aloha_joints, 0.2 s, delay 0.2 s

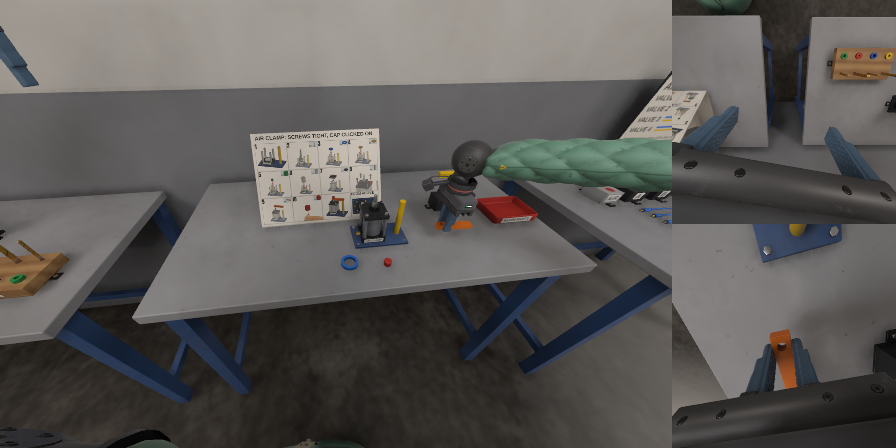R joints 109 54 -115 116 -84 77 -44, 691 -264 68, 0 0 -100, 97 23 0, 21. L joints 12 121 2 100 123 -98 10, 546 655 448, 0 0 -100, 0 100 0, 110. Torso joints 580. Base. Camera 143 10 508, 76 8 -65, 10 -99 0
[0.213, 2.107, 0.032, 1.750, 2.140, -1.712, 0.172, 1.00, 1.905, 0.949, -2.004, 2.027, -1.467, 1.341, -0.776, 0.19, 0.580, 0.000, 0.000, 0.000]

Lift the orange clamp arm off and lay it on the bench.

[0.215, 2.108, 0.032, 1.748, 2.141, -1.715, 0.171, 1.00, 1.859, 0.954, -2.043, 1.999, -1.519, 1.285, -0.802, 0.00, 0.578, 0.000, 0.000, -0.001]
